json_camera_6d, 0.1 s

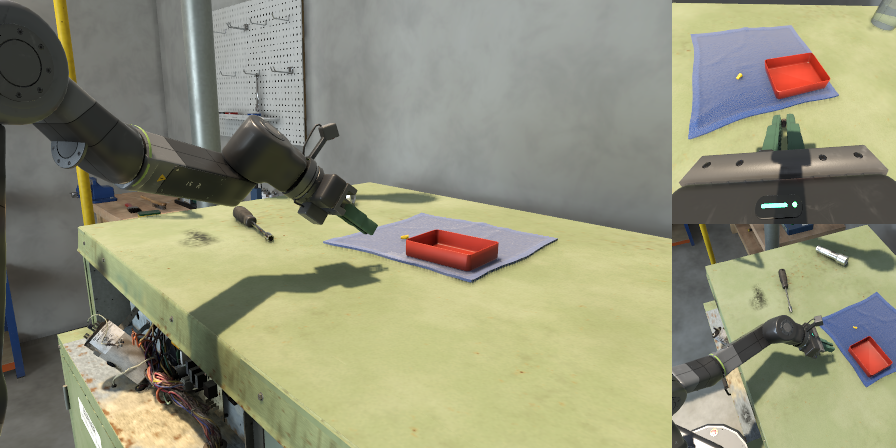R 50 3 849, 74 52 43, 47 6 -88, 7. Camera 1437, -1 -97 -25
{"arm": {"position": [0.050, 0.003, 0.849], "rotation": [0.481, -0.853, 0.203, 0.474, 0.059, -0.879], "gripper": 0.007}}

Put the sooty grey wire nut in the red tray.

{"arm": {"position": [0.105, 0.000, 0.859], "rotation": [0.524, -0.843, 0.117, 0.407, 0.127, -0.904], "gripper": 0.000}}
